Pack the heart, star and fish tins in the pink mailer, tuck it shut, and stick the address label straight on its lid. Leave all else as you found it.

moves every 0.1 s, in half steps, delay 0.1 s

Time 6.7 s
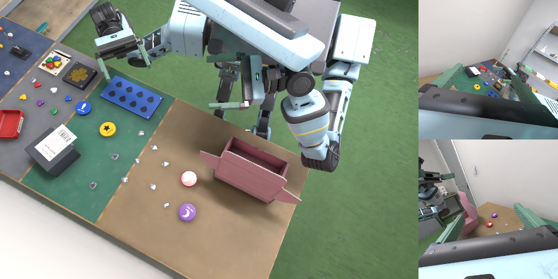C566 R450677380543508410410501457110e437746454 L504650358400507496494478597110e596710335

hold
B498502499
B493506495
B487512490
B480518485
B474524481
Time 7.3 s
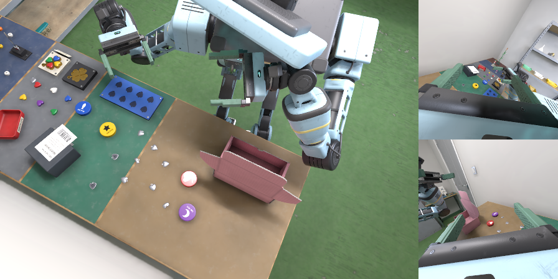C566 R453678385542508409409502458110e441746458 L506650362400507498496478597110e597710336

B469528477
B466532474
B463534472
B462536471
B461536471
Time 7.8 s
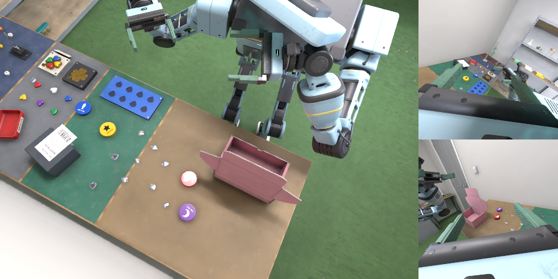C566 R468677410533508406406502467110e462746481 L520650381400507507505478597110e606710346

B462535472
B464533473
B467531475
B471527478
B476522482
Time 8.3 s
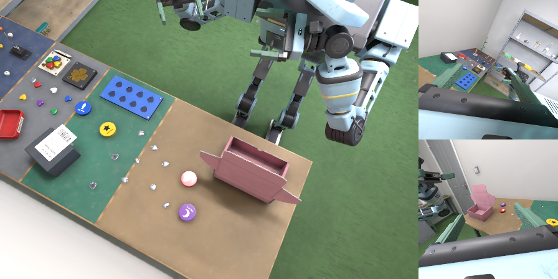C566 R488677434523507403403501477110e489746507 L536650401402507517515478596110e619710357

B482517486
B488511491
B494505496
hold
hold
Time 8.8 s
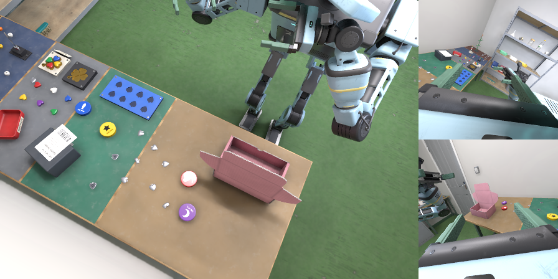C566 R496677443519508402402501481110e502746517 L543650408402507521519478596110e625710362

hold
hold
hold
hold
hold
R484510492503504499500 L511502483506498499500
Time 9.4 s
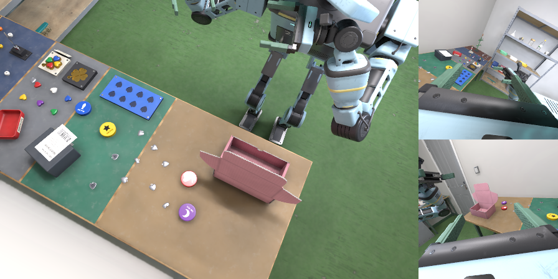C566 R495677443519508402402502481110e502746517 L542650407402507521519478596110e625710362

R464522482507508500500 L523506463514496497500
R441534473511514497500 L535510439523492498500
R427542466514518497495 L543512428528490496500
R417548463517520496500 L547512421531488496500
R414550463517520496493 L547512421532488494500
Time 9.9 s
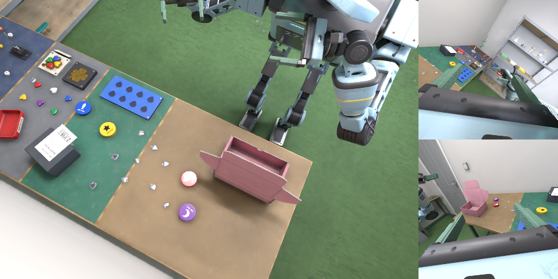C566 R483684437510515402401504490108e501744519 L549652395402506517513463592110e632715360

R413552462517520496500 L546512422532486494500
R413550462515520498497 L545512424532486494500
R414550463517522499500 L545510424531486496500
R414550463518522497496 L543510428531486496500
R414550463517520496500 L541510429531484496500
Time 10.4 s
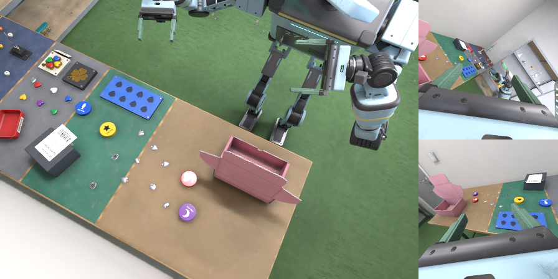C566 R460698427493530405401507509098e496739520 L562655374401508506500437577110e645721359

R414550463515520498496 L540508431531484496500
R414550463515522498500 L541508434531484496500
R414550463517522496497e464470478 L541508434531484496500
R414550463517522496500 L537508436531484496500
R414550463515522498500 L537508436531484496500
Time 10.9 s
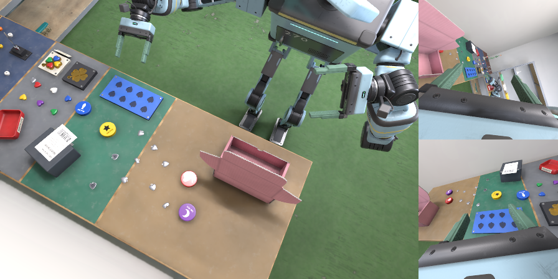C566 R437712417477545413405508529087e487731516 L573657355401512495487417554110e654723358

R417548463515520498500 L538508439530484497500
R418548461515520498500 L537508441530484497500
R418550461515522498500e468470442 L536508442530484497500
R421552460517522496500e474484428 L536506442530482497500
R426550459517520496500e482494416 L532508445530482497500
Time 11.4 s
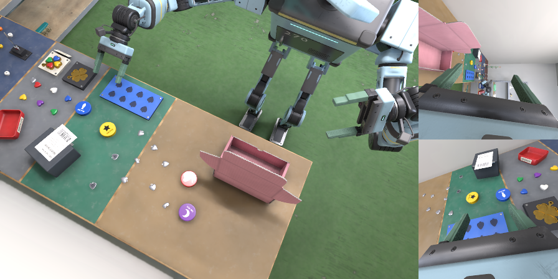C566 R414726407464558427412505547087e477721506 L583659338403518485478406525110e661722357

R434548462515518498500 L529506450527484498500
R453536466510514499500 L523504463520488498500
R471526475507510500500 L516504477514492500500
R487512487504506500500 L509502489
R496502495 L502500497
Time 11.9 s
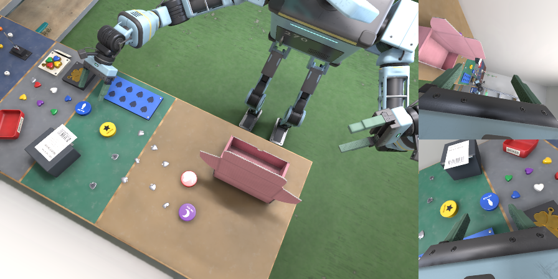C566 R399738398456567440420500560087e474720486 L590661326406525478475403501110e664719356

hold
hold
R493512489500500500496
R483524478500500500494
R477532469
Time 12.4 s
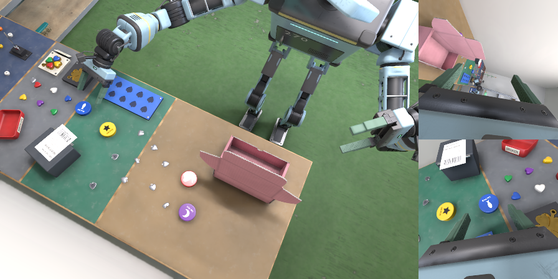C566 R397740396455567441420500560081e474720484 L590661326406525477475403500110e665719356

R473532467
R478528470
R483522478
R487518483
R490514486500502500473
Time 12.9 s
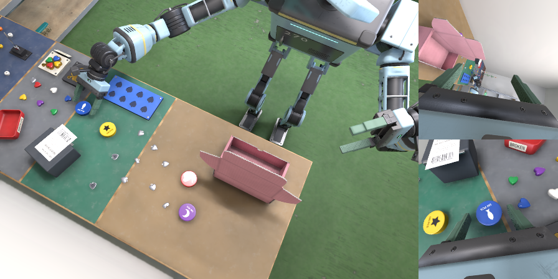C566 R391748389455567441420500560081e475719471 L590661326406525477475403500110e665719356

R494508491
R498504496500500500500
hold
hold
R508484503499500497500
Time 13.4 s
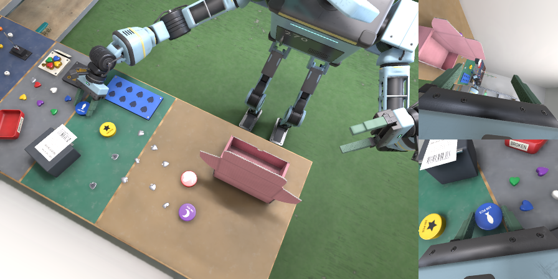C566 R390749387455567441421500561057e475718467 L590661326406525477475403500110e665719356

R521468508500498493495
R549456516498496485500
R578454522498494477500
R594454523498494473500
R601456520498494473500e501510552
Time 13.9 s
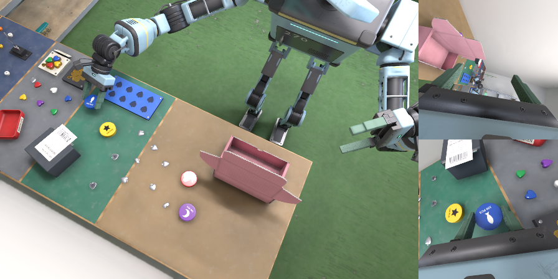C566 R403740391465572439420511559057e474719476 L590661326406525477475403500110e665719356

R603456517497494475500e503510544 Le493502500
R604454515497492475500
R603454512498492477500
R602454509498494480500
R604454503497494482500
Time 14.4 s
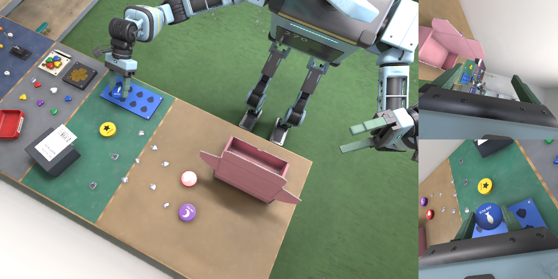C566 R431728395485576436421529554057e474720489 L590661326406525477475403500110e664720356

R602452499497494482500e503506502
R602454495498494485500
R603454489498494487500
R604454484497494489500
R601458481497494489500
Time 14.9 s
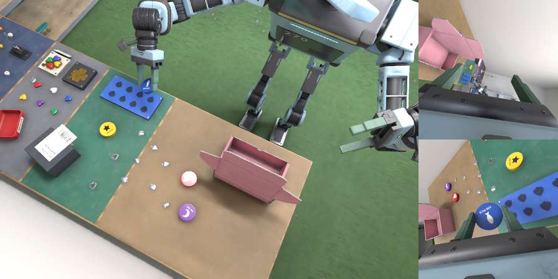C566 R459716393498576435423541549057e474721489 L590661326406525477475403500110e664720356

R601460473498494492500
R600462468498494496500e504502441
R599466462498494496500
R596470459498494499500
R592476454499496502500
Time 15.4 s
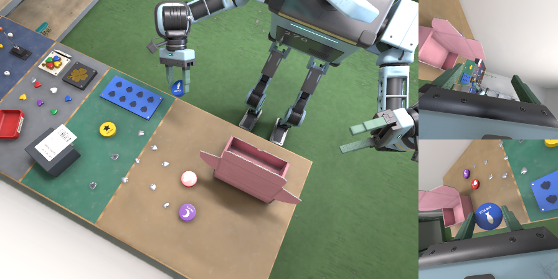C566 R486706385505574433423546545057e475721476 L590661326406525477475403500110e664720356

R591480448498496503500
R590486443500496504500e520484418
R588492437500496507500e520474423
R583498434499496509500
R580504432500494512500
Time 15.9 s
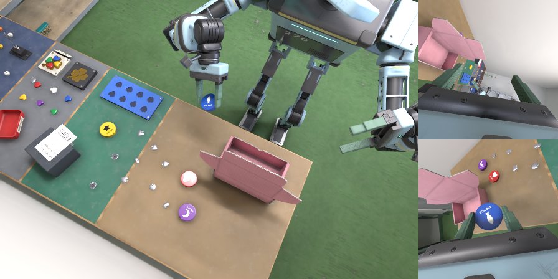C566 R510702369504575433419541542057e479716454 L590661326406525477475403500110e664720356

R576512430500494514500
R573516428499496516500
R570522426500498519500
R566528423502498520500
R564534424502496523500e549476441
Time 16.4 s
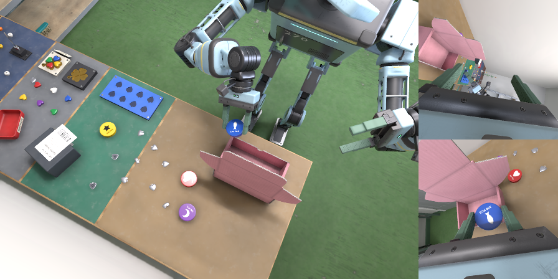C566 R530707349495575434412528539057e492713433 L590661326406525477475403500110e664720356

R560538426501496524500e544466447
R550544430502496527500
R543548435503498525500
R531544451503498521500e541484469
R517532468501498517500e519476481
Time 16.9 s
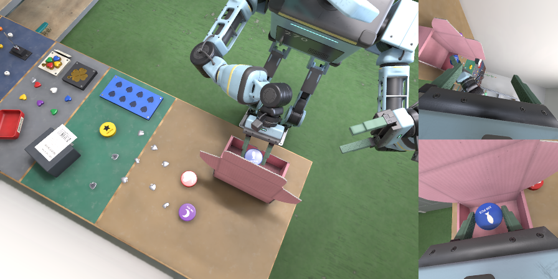C566 R545718330479574436407505537057e506706418 L590661326406525477475403500110e664720356

R504518486e507488493
Re501496498
hold
hold
R499518502507502497500
